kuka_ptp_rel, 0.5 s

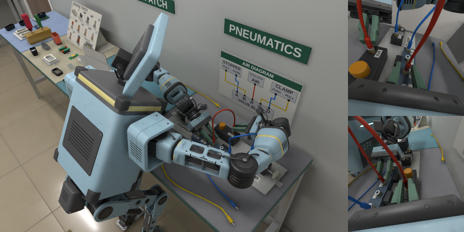R joints 115 73 -88 83 154 -93 -99, 459 -353 97, -26 88 -41, 96 28 0, 11. L joints 119 -8 -97 97 56 -27 34, 355 -306 70, -1 -88 -48, -100 0 1, 27. Torso joints 304. Base. Camera -316 -850 1035, 46 56 -69, 73 -68 -7

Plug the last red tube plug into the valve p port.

R: PTP_REL {A1 -0.16, A2 0.03, A3 0.00, A4 -0.06, A5 -0.07, A6 0.01, A7 -0.22}
R: GRIP(27.4)
L: PTP_REL {A1 -0.07, A2 0.01, A3 0.01, A4 0.04, A5 -0.12, A6 -0.04, A7 0.06}
